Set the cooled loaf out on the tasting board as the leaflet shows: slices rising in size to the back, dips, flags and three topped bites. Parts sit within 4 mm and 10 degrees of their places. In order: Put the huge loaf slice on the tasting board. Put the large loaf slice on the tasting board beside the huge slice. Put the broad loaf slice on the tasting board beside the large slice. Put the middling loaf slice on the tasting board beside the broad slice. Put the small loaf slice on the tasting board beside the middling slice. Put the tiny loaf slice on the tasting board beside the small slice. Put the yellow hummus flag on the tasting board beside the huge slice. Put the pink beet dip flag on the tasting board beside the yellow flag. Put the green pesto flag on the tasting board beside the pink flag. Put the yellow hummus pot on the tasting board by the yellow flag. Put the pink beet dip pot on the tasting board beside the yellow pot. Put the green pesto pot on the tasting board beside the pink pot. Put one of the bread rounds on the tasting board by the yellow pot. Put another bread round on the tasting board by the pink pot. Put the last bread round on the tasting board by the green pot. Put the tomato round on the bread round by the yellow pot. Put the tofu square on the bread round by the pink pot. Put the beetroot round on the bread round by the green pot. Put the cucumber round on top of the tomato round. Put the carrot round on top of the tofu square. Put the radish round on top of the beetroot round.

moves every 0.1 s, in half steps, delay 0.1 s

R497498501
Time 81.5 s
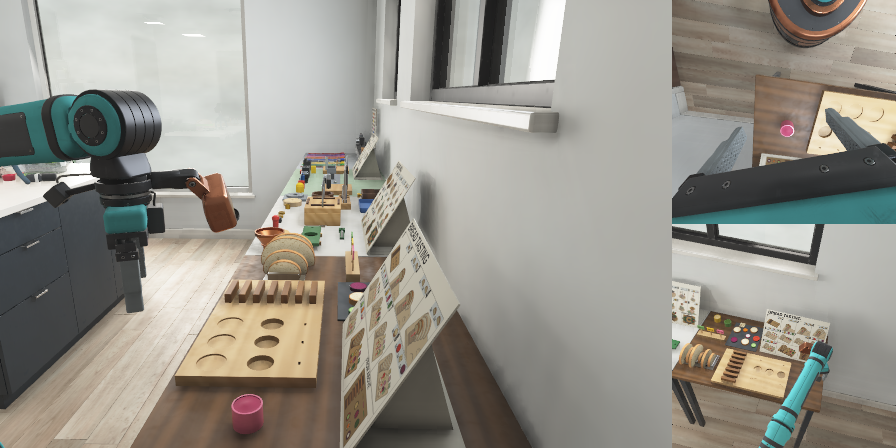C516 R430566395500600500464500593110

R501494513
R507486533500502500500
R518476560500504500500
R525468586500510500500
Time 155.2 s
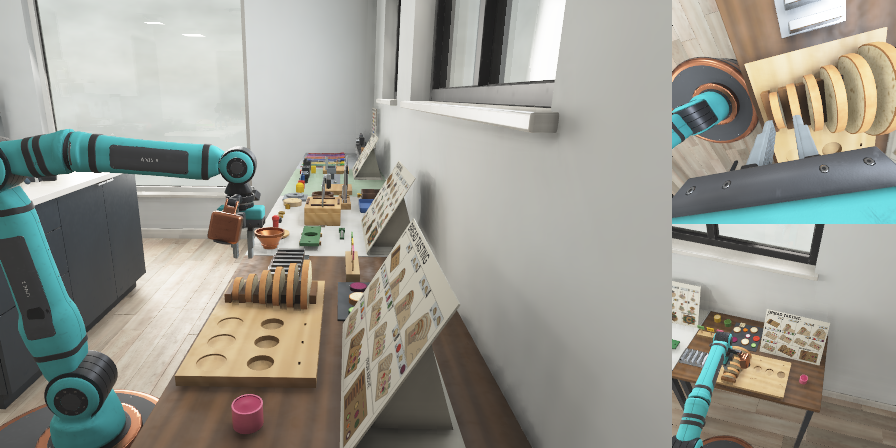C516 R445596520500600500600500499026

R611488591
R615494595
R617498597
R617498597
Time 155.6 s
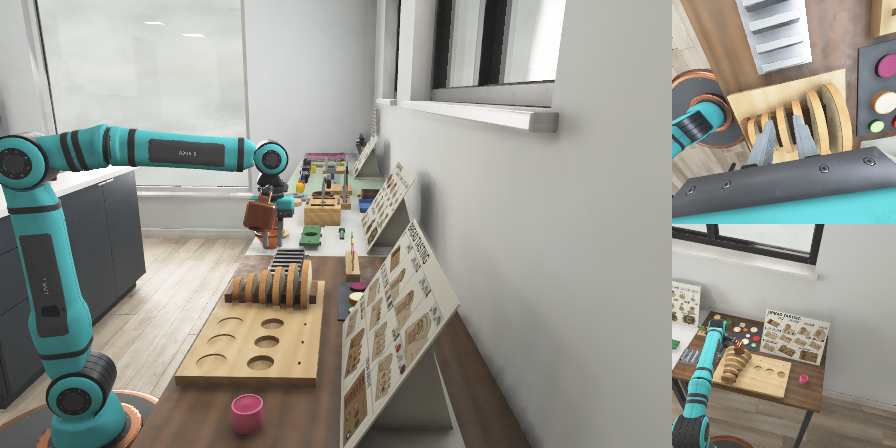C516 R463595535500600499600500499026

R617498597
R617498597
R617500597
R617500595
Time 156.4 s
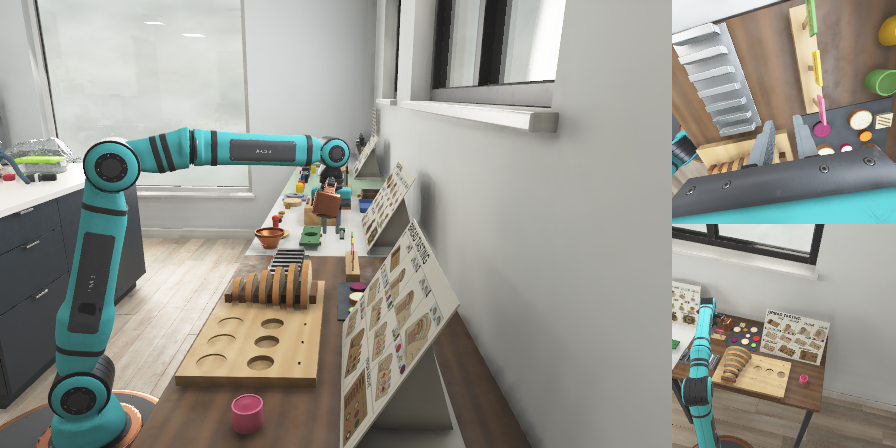C516 R501595566500600499600500499026

R582498567
R556498548
R530498526
hold
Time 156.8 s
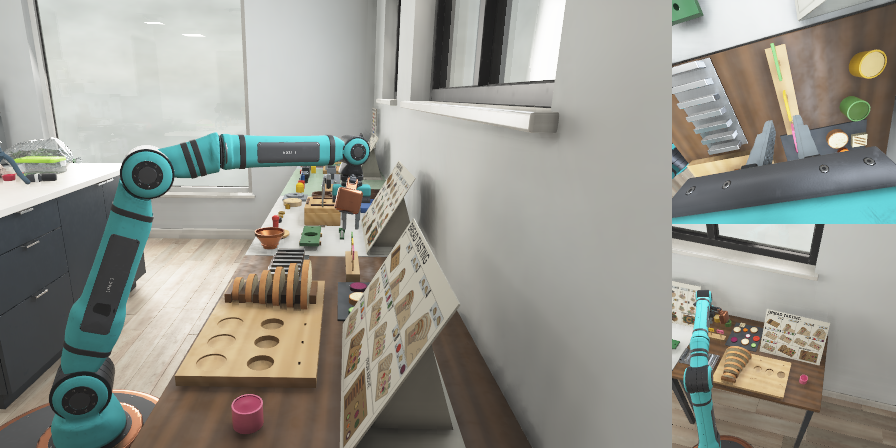C516 R513595575500600500600500499026

hold
hold
R500522500
R500546502
R500566502
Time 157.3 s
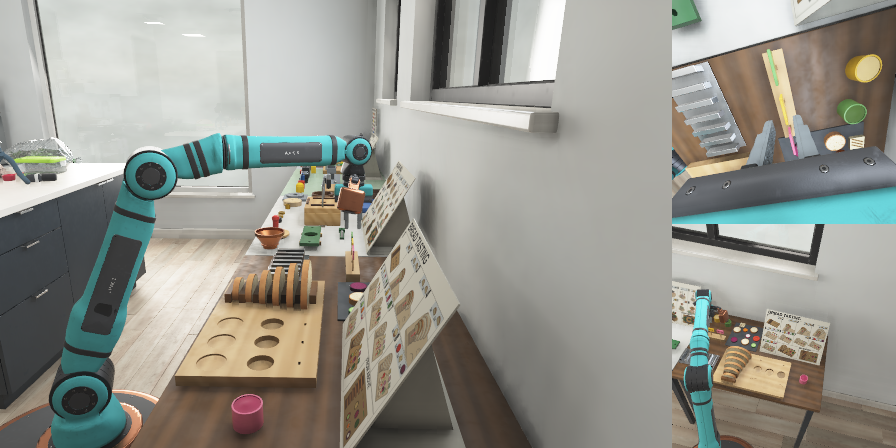C516 R513596576500600500600500499026

R498570502
R498562500
R498548500
R498530498
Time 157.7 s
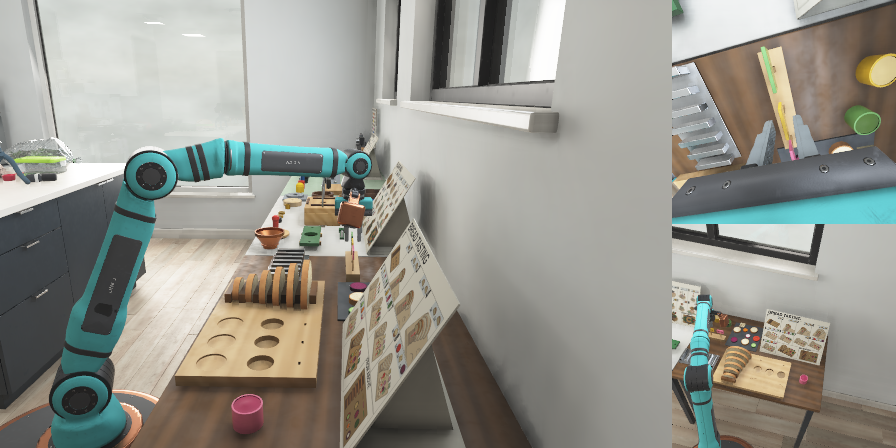C516 R513607576500600500600500499026

hold
hold
hold
hold
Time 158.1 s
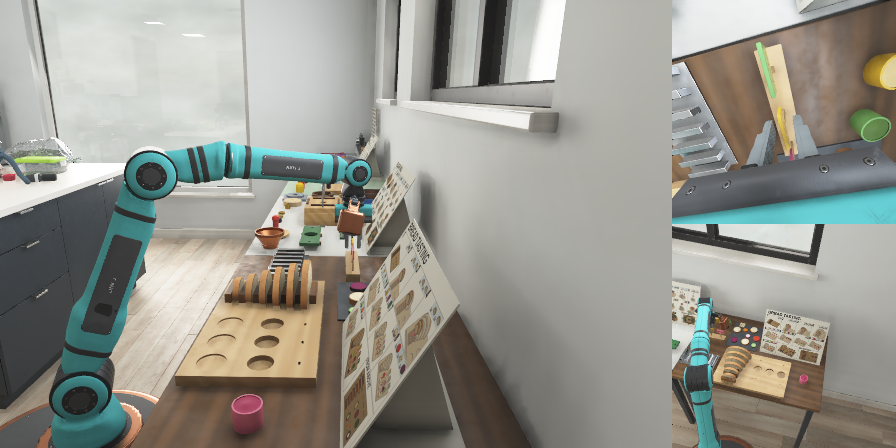C516 R513610576500600500600500499026

R498498500500500500474
hold
hold
hold
R498488500
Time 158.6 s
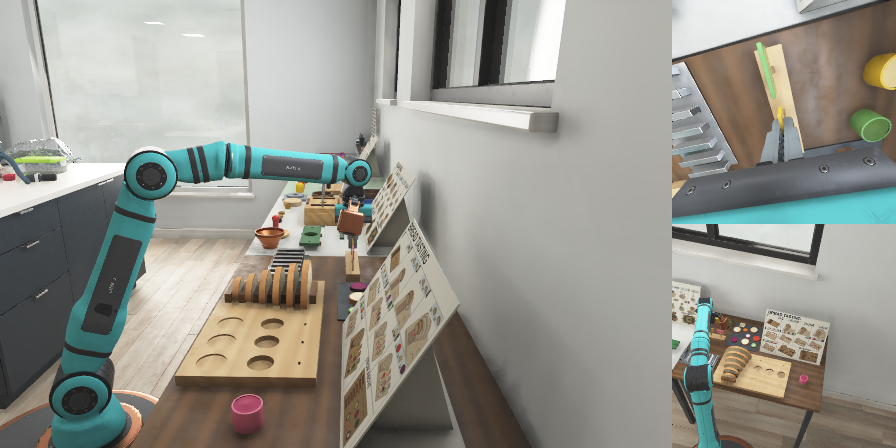C516 R513610576500600500600500499003

R498470500
R498452498
R498438498
R498440494
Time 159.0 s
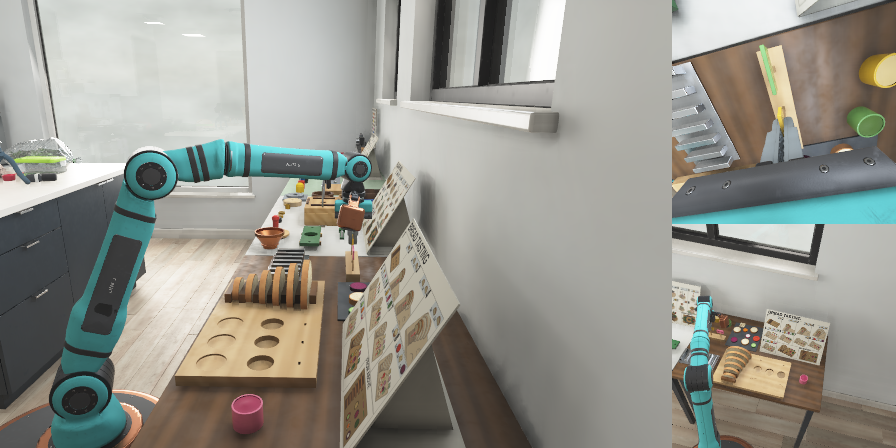C516 R513605576500600500600500499003

R494450482
R492468478
hold
R496490490
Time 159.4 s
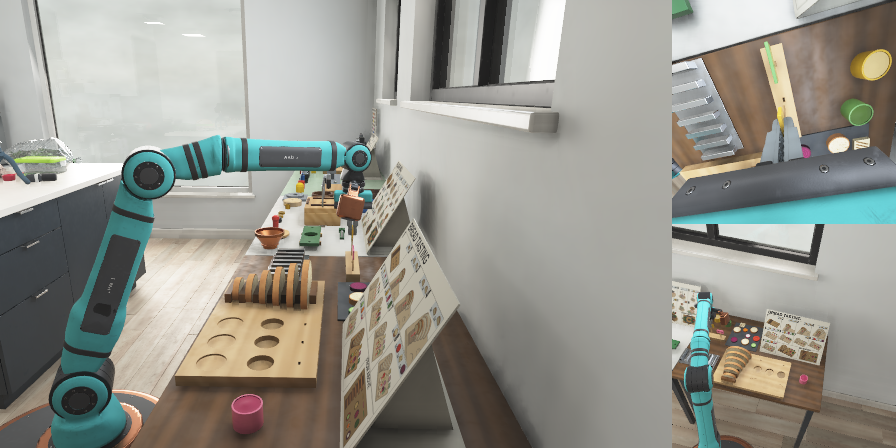C516 R512599573500600500600500499003

hold
hold
hold
R490498478
R484498454
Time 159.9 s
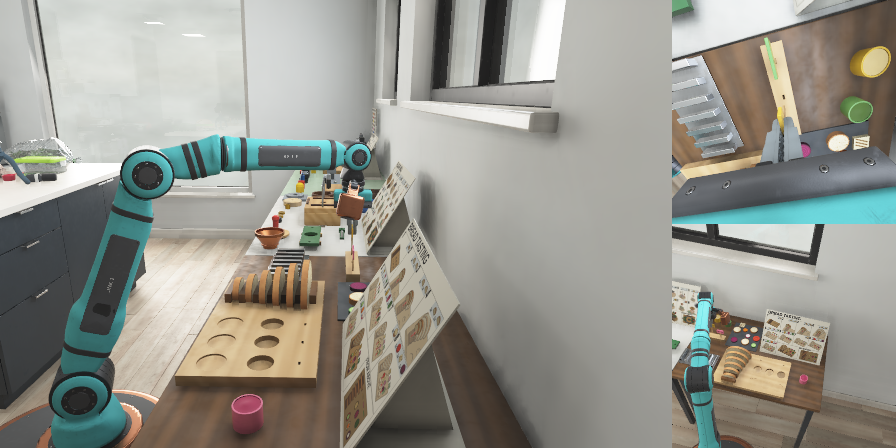C516 R512598573500600500600500499003

R474496420
R465496394
R461498374
R457498366
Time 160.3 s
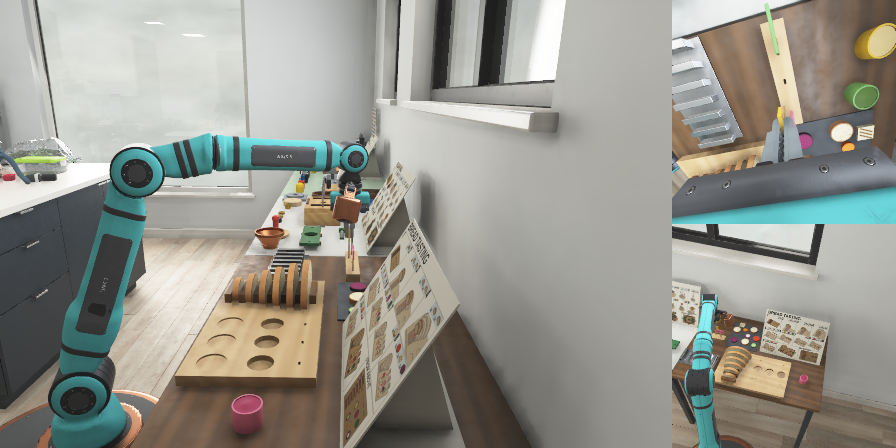C516 R509598561500600500600500499003

R458498364
R456498364
R456496362
R456496362
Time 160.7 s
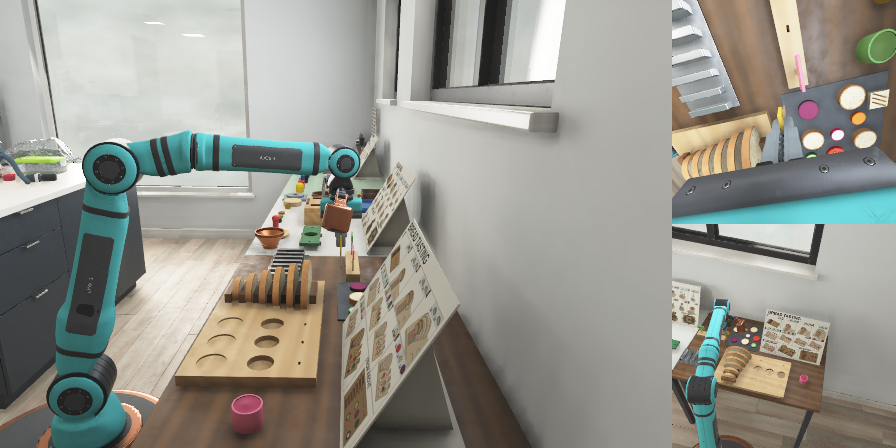C516 R502599539500600501600500500003

R456498362
R456498362
R456500364
R456500364
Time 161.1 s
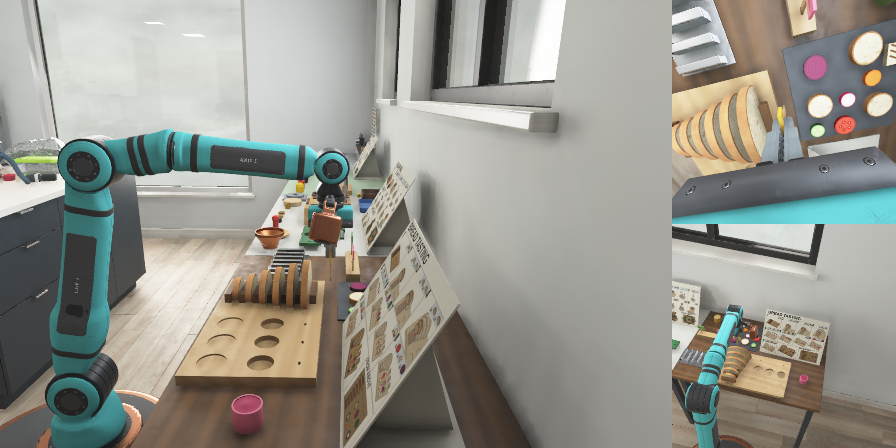C516 R495599517500600501600500500003

R458502364
R458504364
R458508366
R460514374
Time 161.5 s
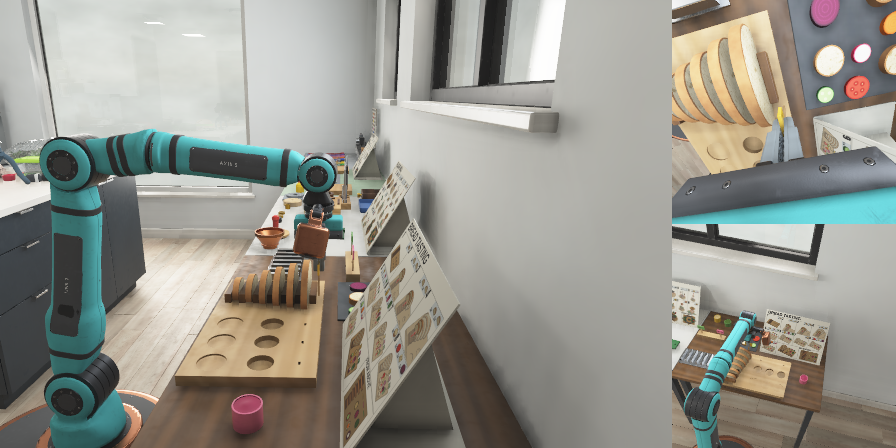C516 R489599495500600501600500499003

R466520398
R474522426
R486518458
hold
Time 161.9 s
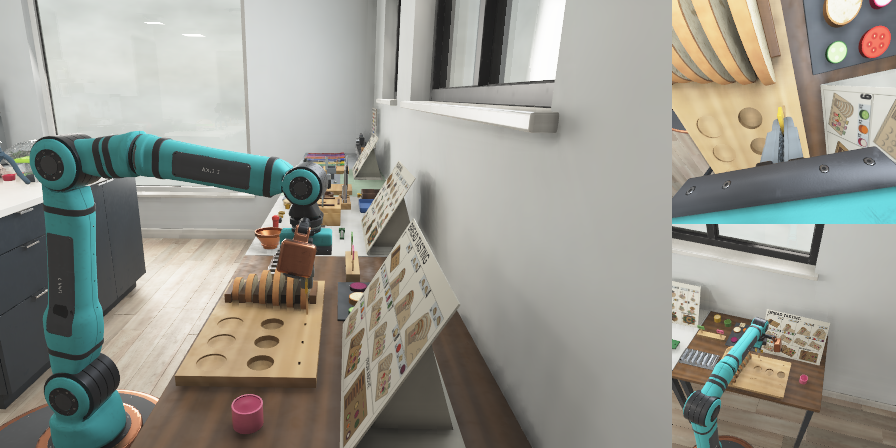C516 R484603479500600501600500499003

R496502494
hold
hold
hold
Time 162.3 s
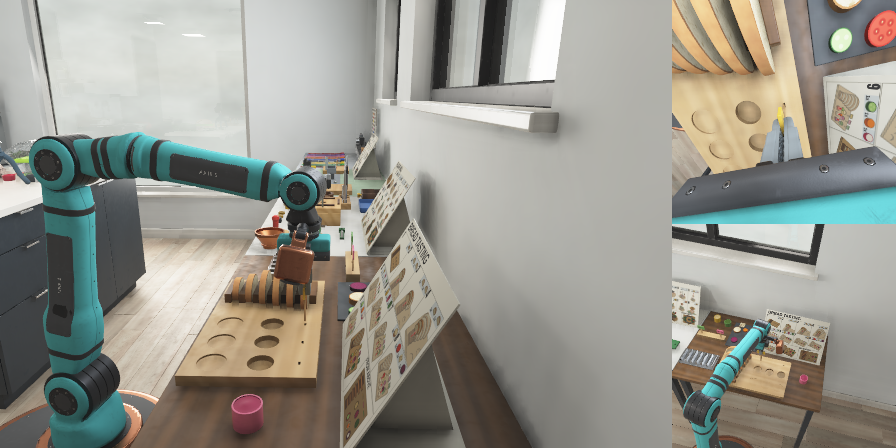C516 R483604477500600500600500499003

R498502502
R498508502
R498516502
R498520502
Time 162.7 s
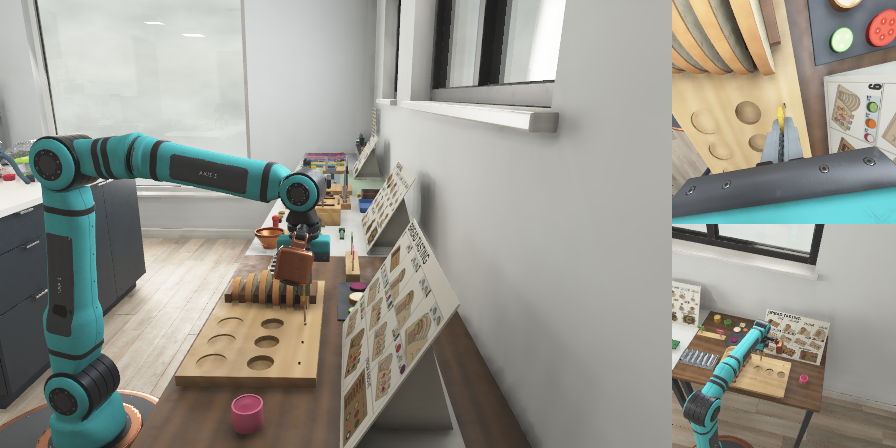C516 R484605478500600500600500499003

R498524502
R498524502
R498522500
R498518500
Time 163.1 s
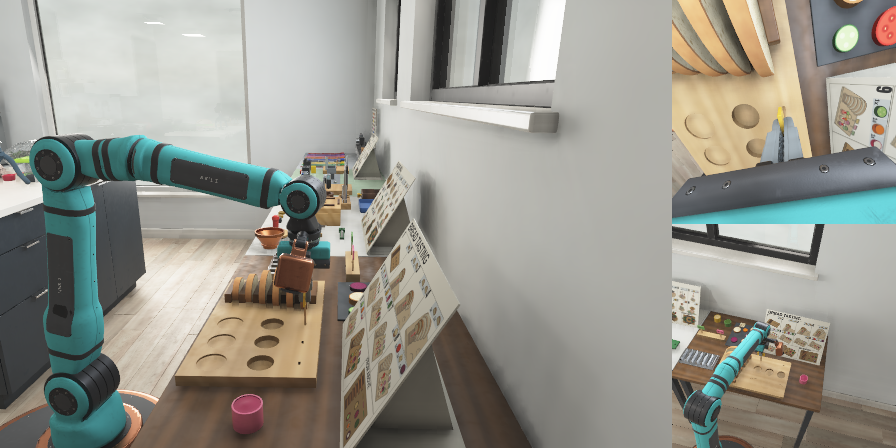C516 R484609478500600500600500499003

hold
hold
hold
hold
R498498502500500500523
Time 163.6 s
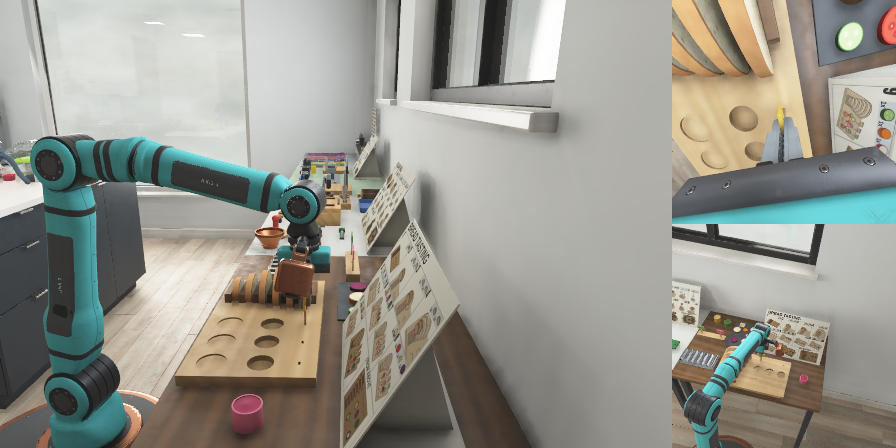C516 R484611478500600500600500499003

hold
hold
hold
R498486500
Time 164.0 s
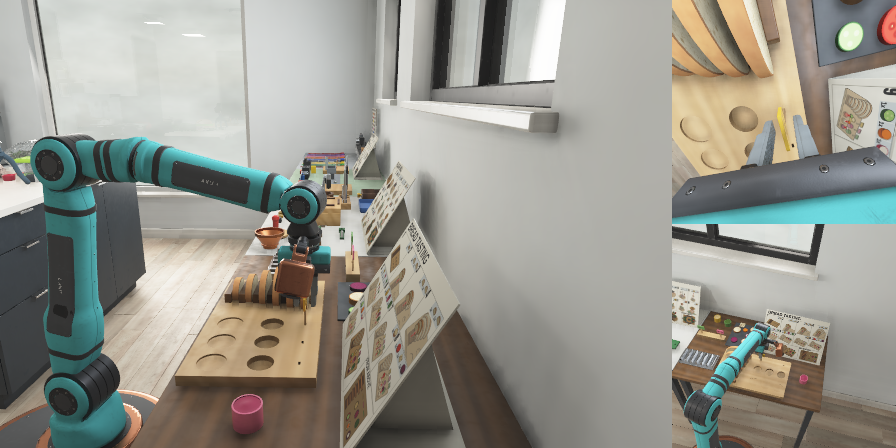C516 R484611478500600500600500499026

R498466502
R502442514
R508424534
R518422562
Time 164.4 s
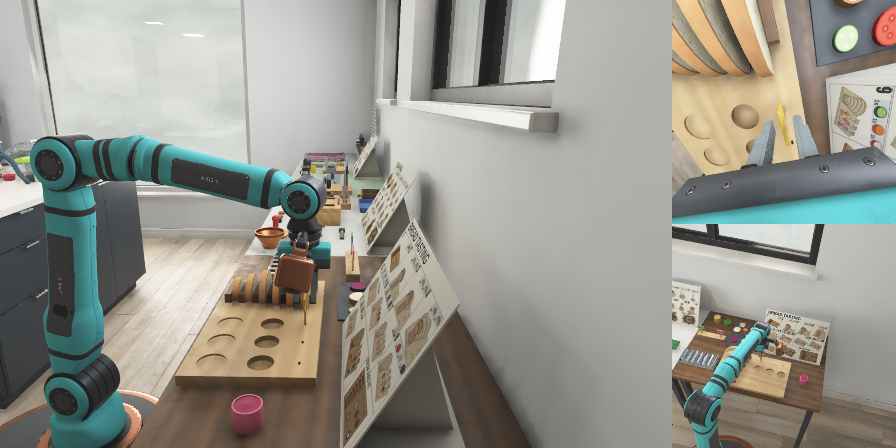C516 R484606479500600500600500499026

R530430588
R539446608
R543462622
R543474628
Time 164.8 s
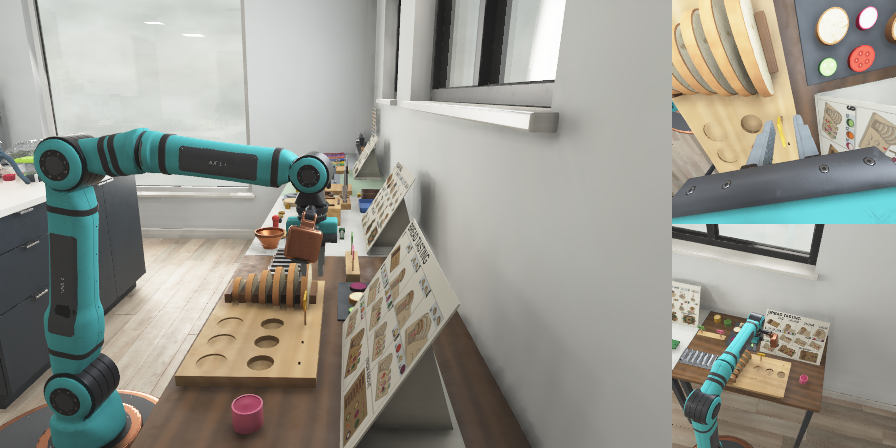C516 R489595492500600500600500499026

R543482630
R545488632
R545492632
R545496632
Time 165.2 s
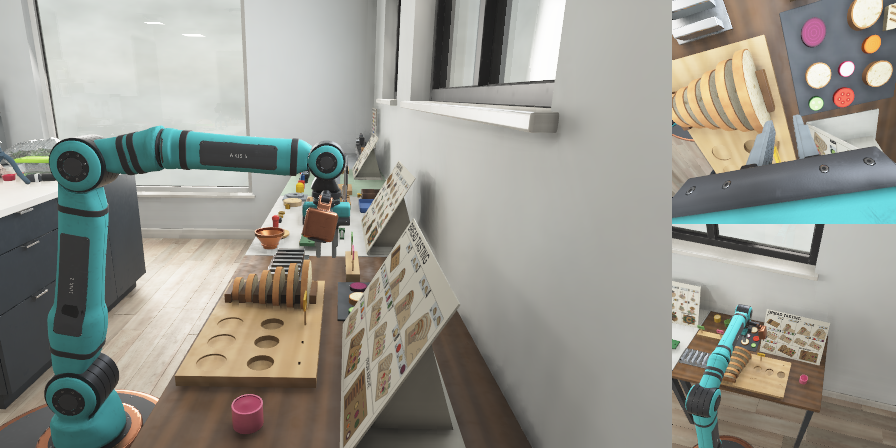C516 R497592512500600499600500499026

R545498632
R545500632
R547500632
R545504630
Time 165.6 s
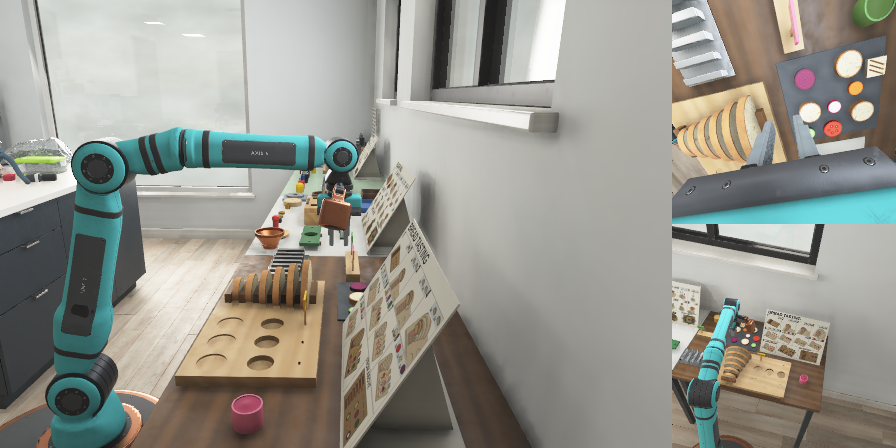C516 R504592533500600499600500499026

R543504624
R537508610
R529510588
R518510560
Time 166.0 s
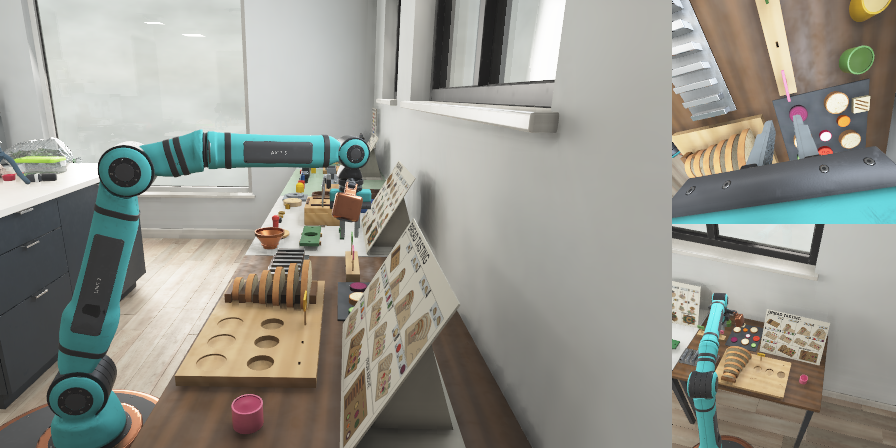C516 R511594552500600499600500499026

hold
hold
R500498502
hold
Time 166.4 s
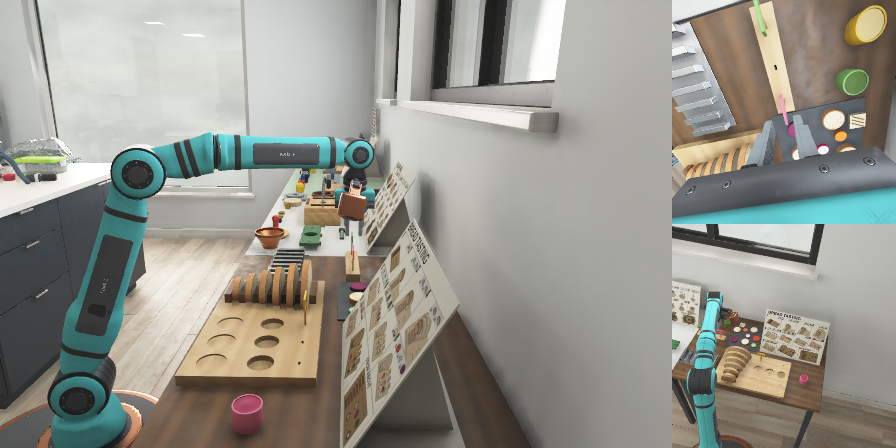C516 R513595558500600500600500499026

hold
R498522500
R496544502500502500500
R496564502
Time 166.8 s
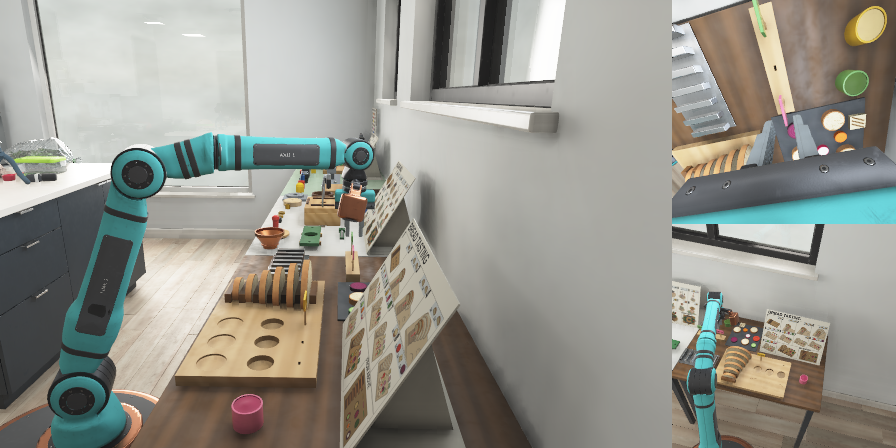C516 R513598558500600500600500499026

R496570502
R498562500
R498550500
R498530500
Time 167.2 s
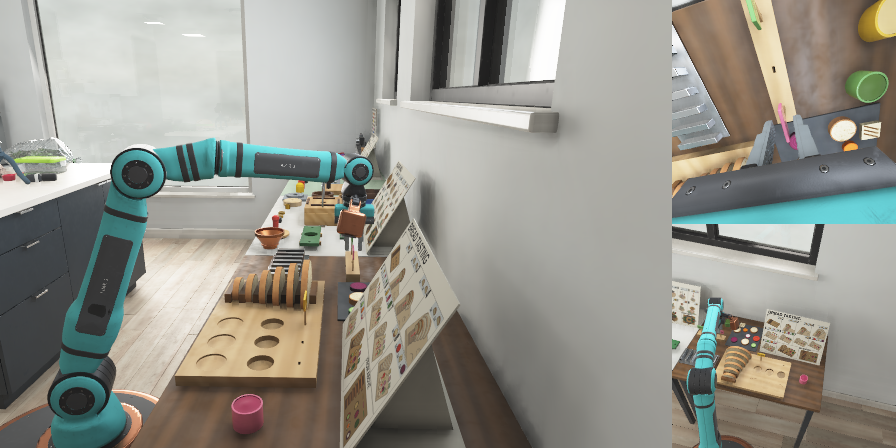C516 R513608558500600500600500499026

hold
hold
hold
hold
R498498498500500500474
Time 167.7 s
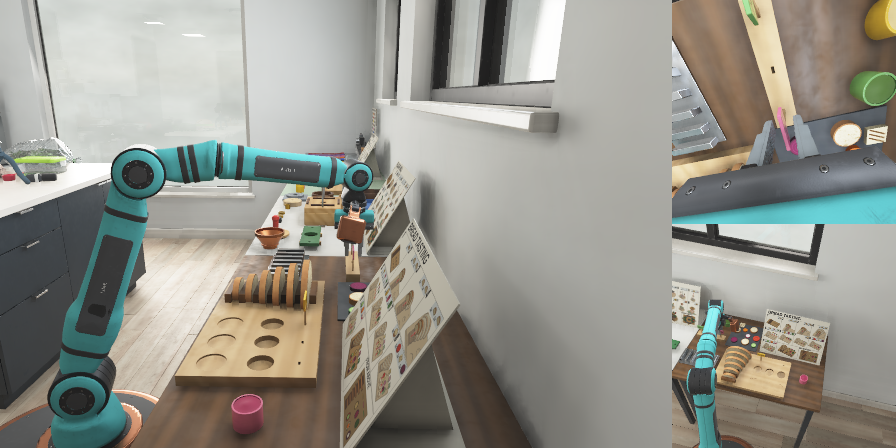C516 R513610558500600500600500499026

hold
hold
hold
R498488500
R498470500
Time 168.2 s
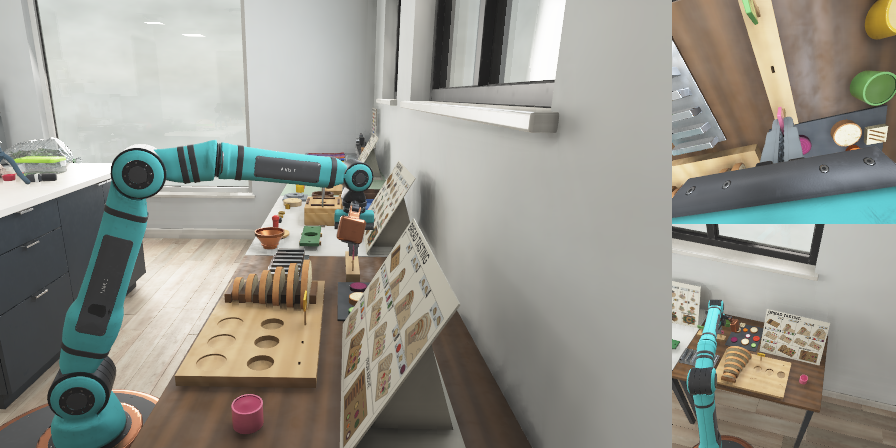C516 R513610558500600500600500499003

R498452500
R498440500
R496440494
R494452484
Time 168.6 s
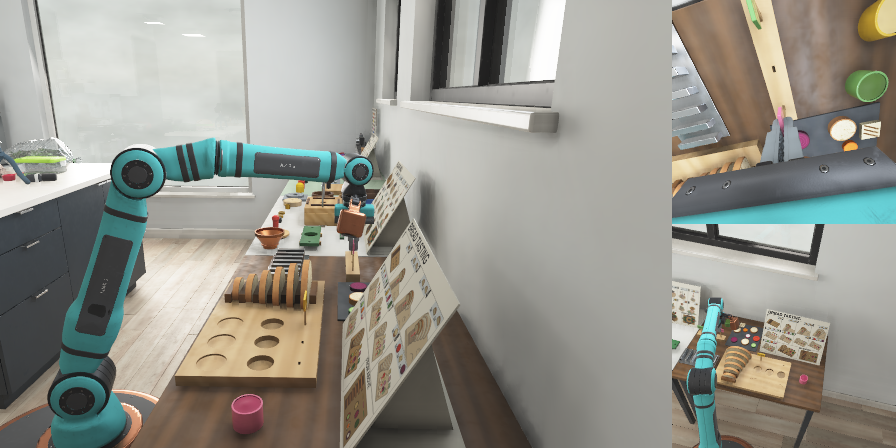C516 R513603558500600500600500499003

R492466478
hold
hold
hold
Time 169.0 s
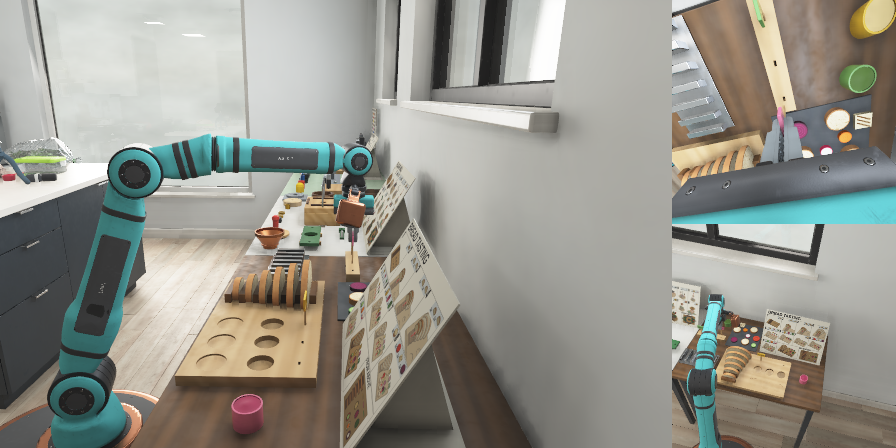C516 R512598556500600500600500498003

hold
R492496478
R483496452
R473496416
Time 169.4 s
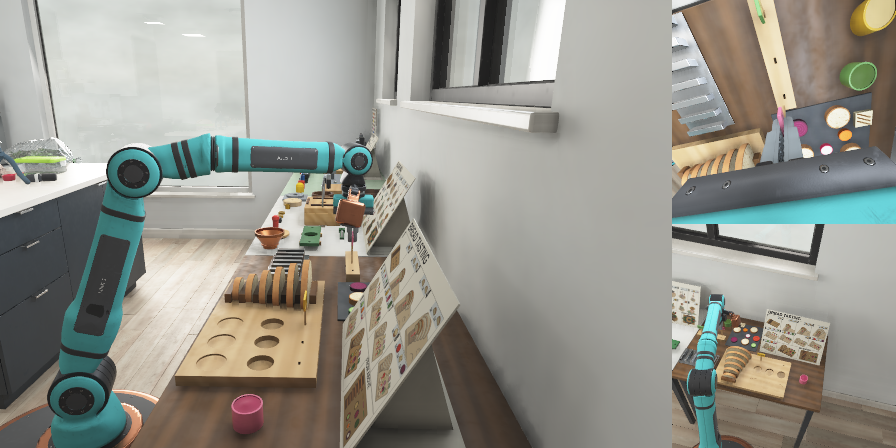C516 R512598553500600500600500499003

R467496392
R460498374
R458498366
R456498363
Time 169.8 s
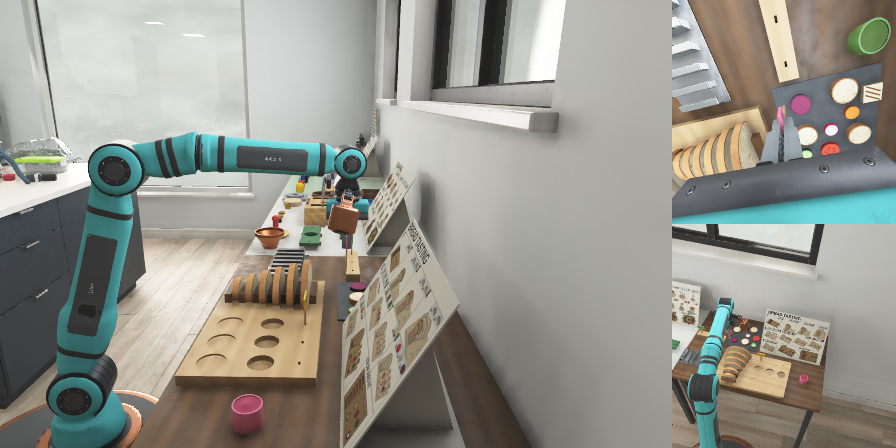C516 R506598535500600501600500499003

R456496361
R456496360
R456498360
R456498362
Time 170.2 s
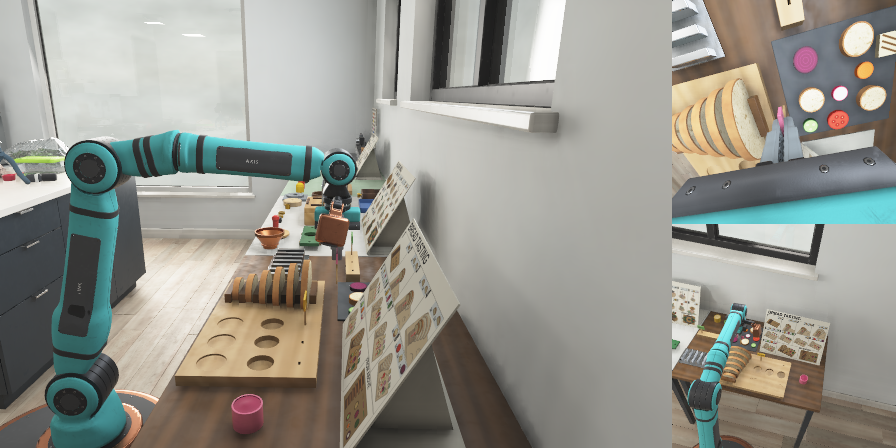C516 R500598512500600501600500499003

R456498362
R456498362
R454500360
R456502360
